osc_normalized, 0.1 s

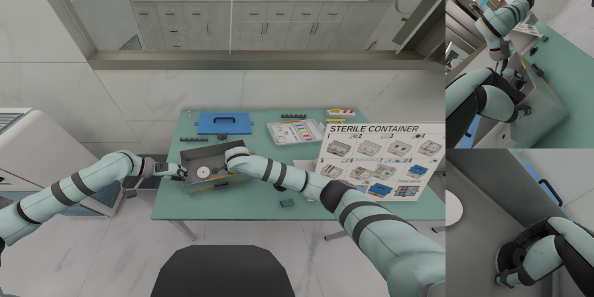R 495 -25 17, 0 0 -100, 99 10 0, 48, tips 14 3 105, 18 63 105, 3 65 105. L 396 153 77, 8 -30 -95, -24 92 -31, 0, tips 12 -35 104, 17 -45 106, 4 -46 105. Base. Head 0 44. Camera 141 0 580, 62 0 -78, 0 -100 0

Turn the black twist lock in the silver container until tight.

[0.002, -0.003, 0.000, -0.006, 0.001, -0.149, 0.16, -0.013, -0.001, 0.000, 0.000, 0.000, 0.000, 0.000, 0.000, 0.000, 0.000, 0.000, 0.000, 0.000, 0.000, 0.000, 1.00, 0.000, 0.000, 0.000, 0.000, 0.000, 0.000, 0.000, 0.000, 0.000, 0.000, 0.000, 0.000, 0.000, 0.000]
